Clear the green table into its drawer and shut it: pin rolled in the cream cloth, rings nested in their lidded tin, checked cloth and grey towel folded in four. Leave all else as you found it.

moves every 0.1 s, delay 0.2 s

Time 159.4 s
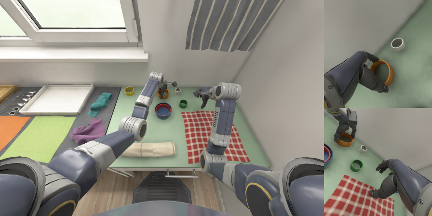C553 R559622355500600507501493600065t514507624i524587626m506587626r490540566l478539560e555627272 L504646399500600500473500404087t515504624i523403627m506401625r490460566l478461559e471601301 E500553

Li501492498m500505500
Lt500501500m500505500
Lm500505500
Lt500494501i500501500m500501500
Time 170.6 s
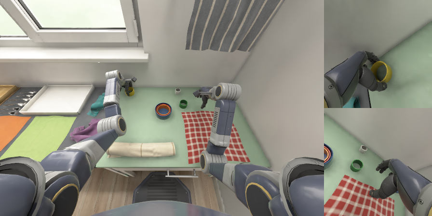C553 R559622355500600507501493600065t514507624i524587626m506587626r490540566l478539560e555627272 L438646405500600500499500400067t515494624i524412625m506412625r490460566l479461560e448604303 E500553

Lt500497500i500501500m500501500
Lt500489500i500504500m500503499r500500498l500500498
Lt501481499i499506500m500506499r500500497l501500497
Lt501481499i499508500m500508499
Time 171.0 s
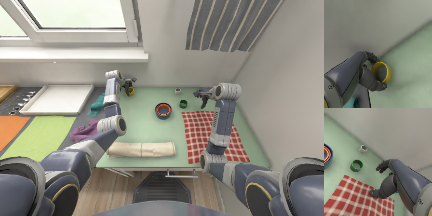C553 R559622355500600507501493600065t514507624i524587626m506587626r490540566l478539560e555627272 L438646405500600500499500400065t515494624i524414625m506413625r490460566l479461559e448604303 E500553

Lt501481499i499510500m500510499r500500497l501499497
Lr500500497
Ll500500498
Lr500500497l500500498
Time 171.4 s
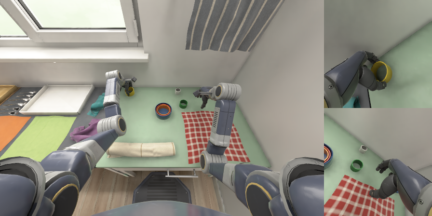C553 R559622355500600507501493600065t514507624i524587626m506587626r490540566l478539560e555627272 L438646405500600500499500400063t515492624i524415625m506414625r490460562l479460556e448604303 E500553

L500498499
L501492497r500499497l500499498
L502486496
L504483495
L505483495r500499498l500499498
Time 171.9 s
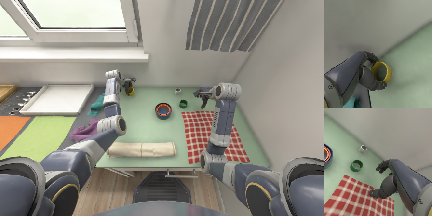C553 R559622355500600507501493600065t514507624i524587626m506587626r490540566l478539560e555627272 L438645405500600500499500400063t515492625i524415626m506414625r490460559l479460553e448604303 E500553

L510485492500501501500
L515488488
L522491483500502500500r499499499
L528493479500503500500
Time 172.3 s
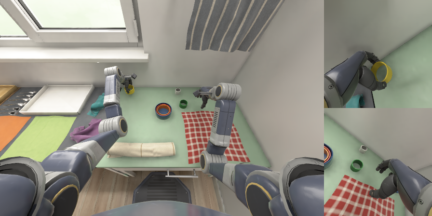C553 R559622355500600507501493600065t514507624i524587626m506587626r490540566l478539560e555627272 L440638403500600500499500400063t515492625i524415626m506414625r490458557l478459551e450605302 E500553

L531494478500503500500
L532494478500503500500
L532494478500503500500
L532495478500503499500
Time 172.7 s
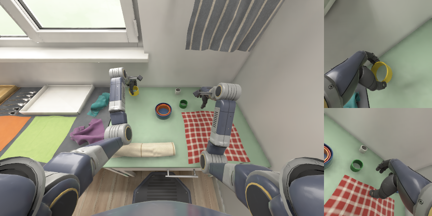C553 R559622355500600506501494600065t514507624i524587626m506587626r490540566l478539560e555627272 L453635394499600501495501400063t515492625i524415626m506414625r490458556l478458551e456613295 E500553

L532495478499503499500e513508488
L532495478499503500500e513507489
L531495478500504500500
L530496479500504500500
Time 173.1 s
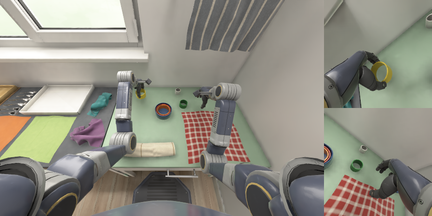C553 R559622355500600506501494600065t514507624i524587626m506587626r490540566l478539560e555627272 L467633385500600501490501400063t515492625i524415626m506414625r490458556l478458551e461617289 E500553

L528496479499503500500
L527497480499502500500
L525499481500502500500
L523499482500502500500
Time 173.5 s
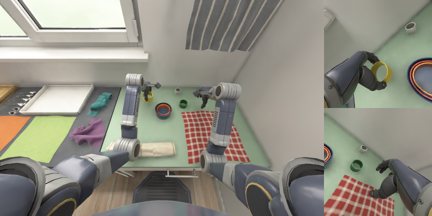C553 R559622355500600507501493600065t514507624i524587626m506587626r490540566l478539560e555627273 L480631376500600500486500401063t515492625i524415626m506414625r490458556l478458551e464620283 E500553

L521500483500502500500t502481498r500499500
L519501484500502500500
L518502484499502500500
L518502484499502499500
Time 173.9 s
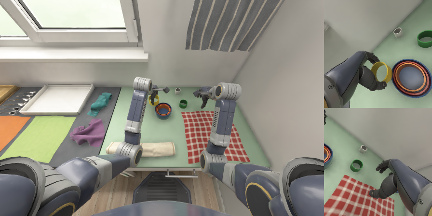C553 R559622355500600507501493600065t514507624i524587626m506587626r490540566l478539560e555627273 L490631368499600501483501401063t515492624i524415626m506414625r490457556l478458551e466622279 E500553

L518502484
L518502484500502500500
L518502484
L516501486500501500500
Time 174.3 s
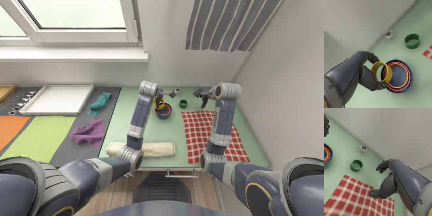C553 R559622355500600507501493600065t514507624i524587626m506587626r490540566l478539560e555627273 L498632361500600500480500402063t516492624i524415626m506414625r490457556l478458551e467623275 E500553

L510500491500501500500
hold
hold
hold
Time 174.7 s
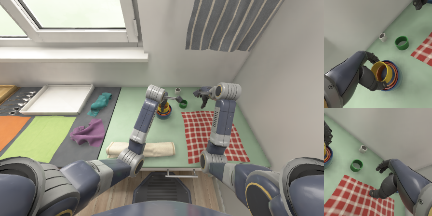C553 R559622355500600507501493600065t514507624i524587626m506587626r490540566l478539560e555627273 L504633357500600500479500402063t516492624i524415626m506414625r490457556l478458551e467624274 E500553

hold
L499502499
L499505499
L499507499
L499506500t500481498
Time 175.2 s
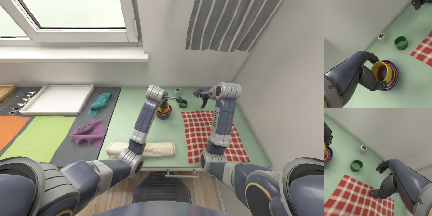C553 R559622355500600507501493600065t514507624i524587626m506587626r490540566l478539560e555627273 L504634357500600500478500402063t516492624i524415626m506414625r490457556l478458551e467624273 E500553

L499506500
L499506499
L499506499
L500506499
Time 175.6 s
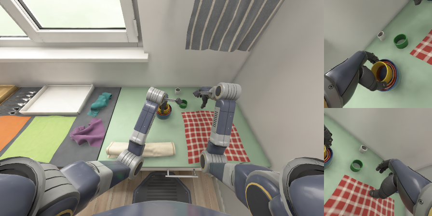C553 R559622355500600507501493600065t514507624i524587626m506587626r490540566l478539560e555627273 L504637357500600500478500402063t515492624i524415626m506414625r490457556l478458551e466625272 E500553

L500506499500500499500
L499506499
L499503500
hold
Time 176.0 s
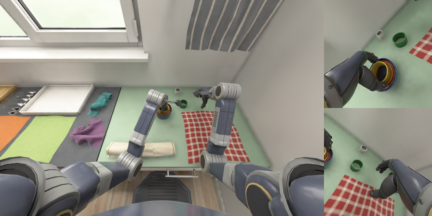C553 R559622355500600507501493600065t514507624i524587626m506587626r490540566l478539560e555627273 L504640357500600500478500402063t515492624i524415626m506414625r490457556l478458551e465626271 E500553

hold
hold
Lt500491500i500505500m500505500
Lt499500500i500501500m500501500
Lt500501500i500498500m500499500
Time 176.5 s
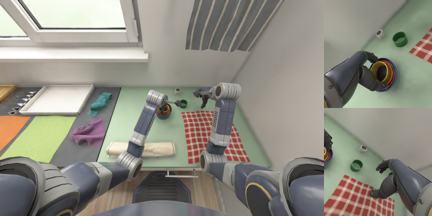C553 R559622355500600507501493600065t514507624i524587626m506587626r490540566l478539560e555627273 L504640357500600500478500402063t515492624i524415626m506414625r490457556l478458551e465626271 E500553

Lt500502500i500497500m500497500
Lt500503500i500496500m500496500
Lt500505500i500495500m500495500r500501502l500501501
L499500499m500497500r500500504l501503503
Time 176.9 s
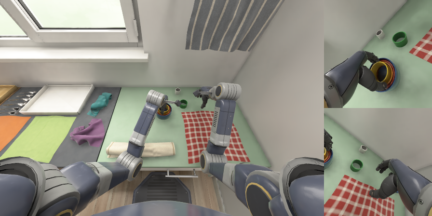C553 R559622355500600507501493600065t514507624i524587626m506587626r490540566l478539560e555627273 L504640357500600500478500402068t515495624i524412626m506412625r490457556l478458551e465626271 E500553

Lt500502500r500501503l501502505
Lr500502506
Ll500500502
Lr500500503l500500502
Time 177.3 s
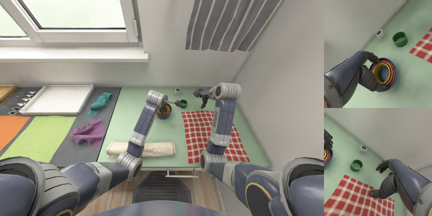C553 R559622355500600507501493600065t514507624i524587626m506587626r490540566l478539560e555627273 L504640357500600500478500402075t515499624i524409626m506408625r490459561l479461555e465626271 E500553

Lr500500502
Lr500500502l500500502
Rt501499500 L499496499i500498499
R499500500 L499490499r500500502l501500502
R498501501t500498500i500501500m500501500 L498486499i500499500r500500501
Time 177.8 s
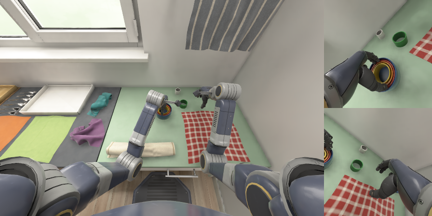C553 R559622355500600507501493600066t515507624i524587626m506587626r490540566l478539560e555627273 L504640357500600500478500402075t515499624i524408625m506408625r490460565l478461558e465626271 E500553

R498501501 L497485498i500501500
R498501501499501500500t500498500i500502500m500502500 L493486498500499501500
R497501502 L488487498501499501500i500501500
R494502505499500500500 L480490498501498500500
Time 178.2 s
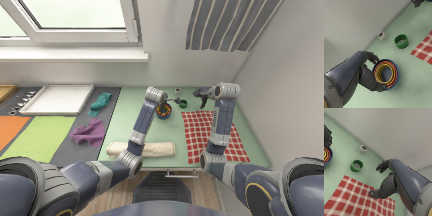C553 R558622356500600506501494600068t515505624i524588626m506588626r490540566l478539560e554627273 L502634357500600500479500402075t515499624i524408625m506408625r490460566l479461559e466625273 E500553

R490504507499498500500 L471492497501497500500
R487505510 L466493496501497500500
R485506512499498500500 L464493496502497500500
R483506512499497500500 L463493496502496500500
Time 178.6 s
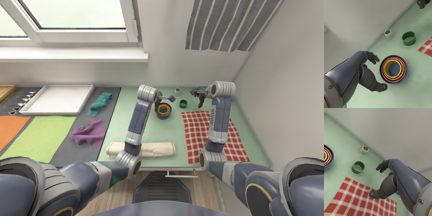C553 R555624360500600504500496600070t515504624i524589626m506589626r490540566l478539560e554626275 L491630356500600502483502402076t515499624i524408625m506408625r490460566l479461559e463626272 E500553

R483506513499497500500 L463494497501496500500
R484506513499498500500 L463494497501496500500
R484507513499498500500 L463493497501496500500
R485507512499497500500 L464493496502496500500
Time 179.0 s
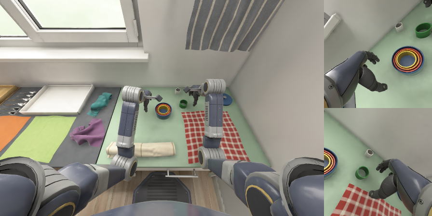C553 R548627365500600502496498600070t515504624i524589626m506589626r490540566l478539560e553625277 L477628356500600504487504401076t515499624i524408625m506408625r490460566l479461559e460627270 E500553

R486508511 L464494496502497500500
R488509509500499500500 L464494496501497500500
R492512505 L463493497501496500500
R495513504 L464493497502496500500
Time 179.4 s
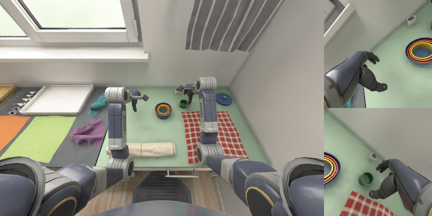C553 R542631371500600500493500600070t515504624i524589626m506589626r490540566l478539560e551623281 L459625354500600507493506400076t515499624i524408625m506408625r490460566l479461559e456628269 E500553

R496514503 L464493496502496500500e498499504
R496511501 L472495497501497500500
R498505500 L487497498
hold
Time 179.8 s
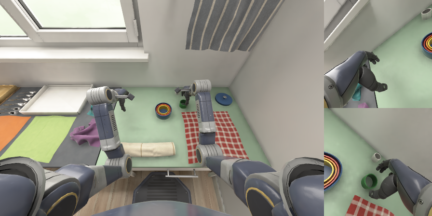C553 R540637372500600500493500600070t515504624i524589626m506589626r490540566l478539560e551624279 L445623354500600509499509400076t515499624i524408625m506408625r490460566l479461559e455628270 E500553

hold
hold
hold
hold
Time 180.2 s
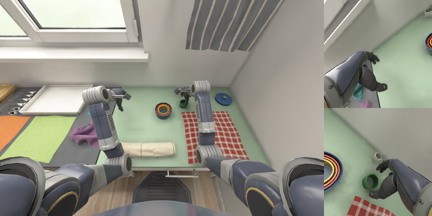C553 R540637373500600501493499600070t515504624i524589626m506589626r490540566l478539560e551624279 L444622353500600509499509400076t515499624i524408625m506408625r490460566l479461559e455628271 E500553

L501500500
hold
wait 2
R500505499500499500500t500501500i500499500m500499500
R501510499i499500500
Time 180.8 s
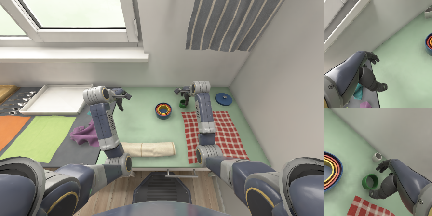C553 R540637372500600501493499600070t515504624i524589626m506589626r490540566l478539560e551624279 L444623354500600509499509400076t515499624i524408625m506408625r490460566l479461559e455628271 E500553

R501512499t500505500i499498500m500497500r500501499l500500499
R501511499499500500500t500501500i500499500m500499500r500501500l501500500
R500509499
R500508499t500498500m500501500
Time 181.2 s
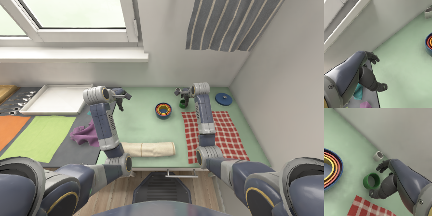C553 R540641372500600500492500600068t515506624i523589626m506588626r490540566l478539559e551625278 L444623354500600509499509400076t515499624i524408625m506408625r490460566l479461559e455628271 E500553

R500507499
R500506499
R500504499
hold
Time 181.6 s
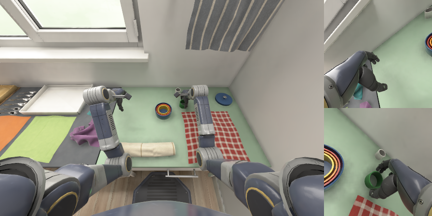C553 R540645373500600499492501600067t515506624i524588626m506588626r490541566l479539560e551625276 L444623354500600509499509400076t515499624i524408625m506408625r490460566l479461559e455628271 E500553

hold
hold
Rt500505500i500496500m500495500
hold
Ri500496500m500495500
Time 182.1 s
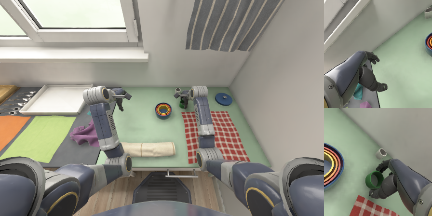C553 R540646372500600499492501600066t515506625i524587626m506587626r490541566l479539560e551625276 L444623354500600509499509400076t515499624i524408625m506408625r490460566l479461559e455628271 E500553

Rt500504500i500496500m500495500
Rt500504500i500496500m500495500
Rt500504500i500495500m500495500
Rt500504500i500495500m500494500
